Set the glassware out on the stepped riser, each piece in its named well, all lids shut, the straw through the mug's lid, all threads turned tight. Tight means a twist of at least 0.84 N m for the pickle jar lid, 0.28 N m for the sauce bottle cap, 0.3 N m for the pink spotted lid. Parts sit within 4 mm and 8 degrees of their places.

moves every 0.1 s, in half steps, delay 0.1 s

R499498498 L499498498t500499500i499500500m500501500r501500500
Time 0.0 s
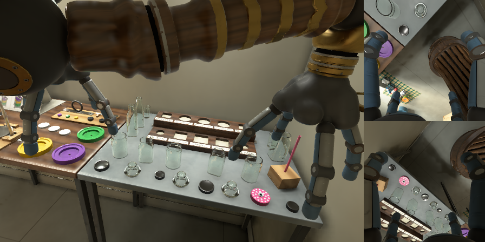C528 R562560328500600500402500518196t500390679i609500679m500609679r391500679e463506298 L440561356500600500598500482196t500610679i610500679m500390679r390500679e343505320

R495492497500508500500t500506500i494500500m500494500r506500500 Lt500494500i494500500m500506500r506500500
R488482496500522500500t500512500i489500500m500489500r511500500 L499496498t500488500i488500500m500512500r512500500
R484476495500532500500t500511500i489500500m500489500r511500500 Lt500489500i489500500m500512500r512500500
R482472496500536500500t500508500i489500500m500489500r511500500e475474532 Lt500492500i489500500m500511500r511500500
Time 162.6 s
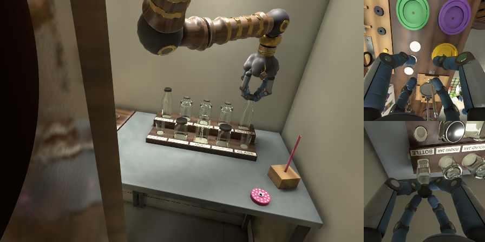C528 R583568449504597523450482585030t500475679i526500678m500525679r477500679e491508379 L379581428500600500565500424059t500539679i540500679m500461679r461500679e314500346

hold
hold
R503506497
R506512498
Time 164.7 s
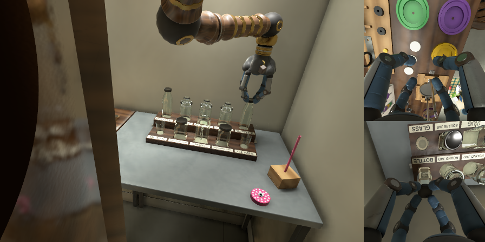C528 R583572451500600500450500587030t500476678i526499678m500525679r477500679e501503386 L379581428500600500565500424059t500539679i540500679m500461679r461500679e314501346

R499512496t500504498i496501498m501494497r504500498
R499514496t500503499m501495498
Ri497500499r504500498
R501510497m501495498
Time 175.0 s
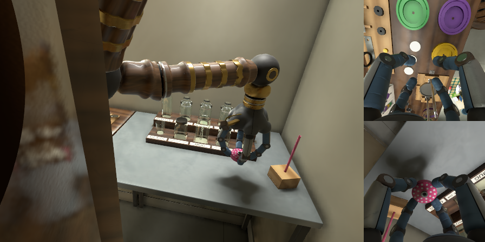C528 R558597389502600506512494599053t500464679i536500678m500536679r463500679e463526341 L379581428500600500565500424059t500539679i540500679m500461679r461500679e314501347

R444450597507458496500
R446450596509458495500
R443452595509458495500e497492509
R446458592506460494500e499490515
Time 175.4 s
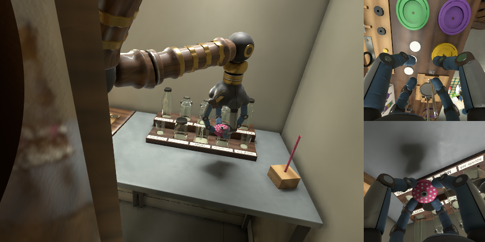C528 R545586411502599511480489597053t500464679i536500678m500536679r464500679e461525340 L379581428500600500565500424059t500539679i540500679m500461679r461500679e314500347

R453474581506466494500e503494514
R463492565507472496500e505498509
R476514542506480498500e505504503
R488528521504490499500
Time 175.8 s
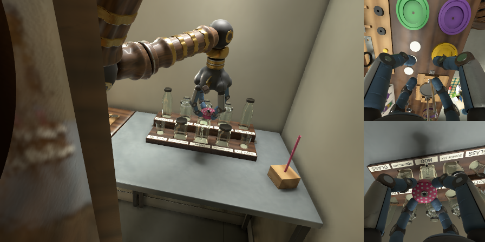C528 R534580429503599515454488588053t500464679i536500678m500536679r464500679e461524343 L379581428500600500565500424059t500539679i540500679m500461679r461500679e314500347

R498522507
Rm500490497r509501497
hold
hold
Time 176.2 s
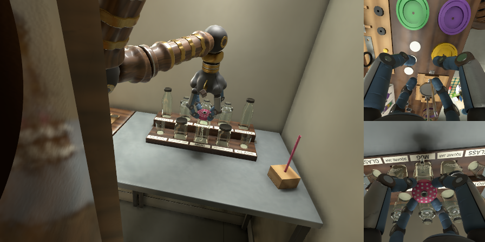C528 R532584432503599517450487586053t500464679i536500678m500536679r464500679e462525342 L379581428500600500565500424059t500539679i540500679m500461679r461500679e314501347

R503506497
R503512497
hold
R503502501
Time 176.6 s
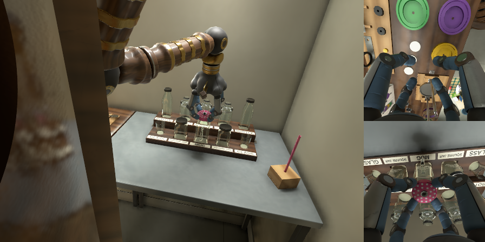C528 R533585432503599517451487586053t500464679i536500678m500536679r464500679e462526342 L379581428500600500565500424059t500539679i540500679m500461679r461500679e314501347

R503500503
R501500504498498501500
R501502504491498503500
R502504506482500504500
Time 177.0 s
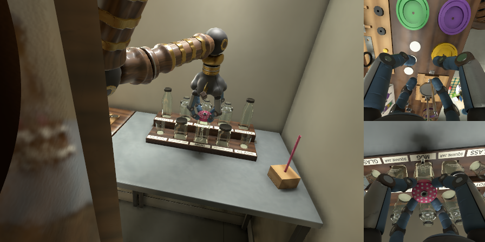C528 R533586433503599516450488586053t500464679i536499678m500536679r464500679e463526343 L379581428500600500565500424059t500539679i540500679m500461679r461500679e314501347

R504506505479500505500
R503504503480500504500t500507497i493501498
R502502499488500502500
R501502496
